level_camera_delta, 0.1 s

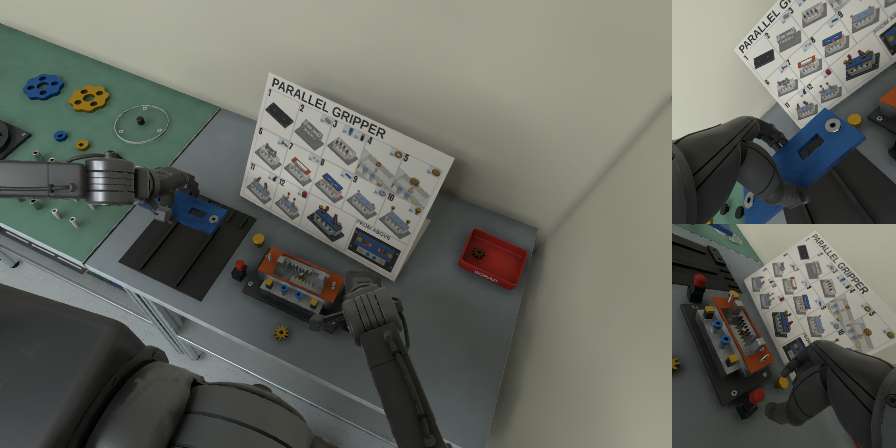R 71 764 324, 1 100 0, 0 0 100, 23, tips 12 15 104, 12 65 105, 5 36 62, -9 34 55, -18 33 50. L -262 728 504, 0 100 0, -42 0 -91, 54, tips 14 -4 105, 20 -71 106, 5 -71 105, -9 -36 47, -18 -35 43. Base. Camera 876, 5 84 54, 100 -6 0

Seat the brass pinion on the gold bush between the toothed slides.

R431506483500490500500t500500500i500500500m500500500r500500500l500500499 L500499500500500500485t502473497i499513498m499513498r500501500l500500500 B500500500
